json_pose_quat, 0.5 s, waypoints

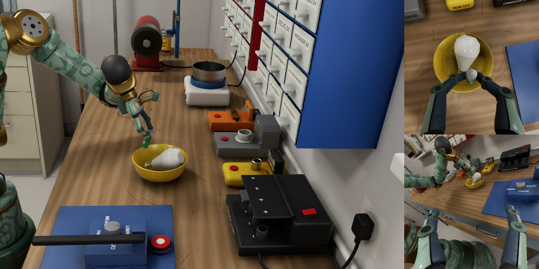R 338 -120 200, 16 95 -28, 91 -25 -32, 83, tips 0 -50 96, 0 49 97. L 401 249 127, 39 23 -89, 50 -87 0, 9, tips 0 10 96, 0 -10 96. Camera 1044 -373 585, -54 71 -45, 77 63 6
{"right": {"position": [0.338, -0.120, 0.200], "rotation": [0.458, -0.690, -0.406, -0.386], "gripper": 0.083, "thumb": [0.000, -0.050, 0.096], "index": [0.000, 0.049, 0.097]}, "left": {"position": [0.401, 0.249, 0.127], "rotation": [0.060, -0.940, -0.251, -0.223], "gripper": 0.009, "thumb": [0.000, 0.010, 0.096], "index": [0.000, -0.010, 0.096]}}

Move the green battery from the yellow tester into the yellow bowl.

{"right": {"rotation": [0.458, -0.690, -0.406, -0.387]}, "left": {"position": [0.401, 0.250, 0.100], "rotation": [0.060, -0.940, -0.251, -0.224], "gripper": 0.000, "thumb": [0.000, 0.002, 0.093], "index": [0.000, 0.001, 0.091]}}
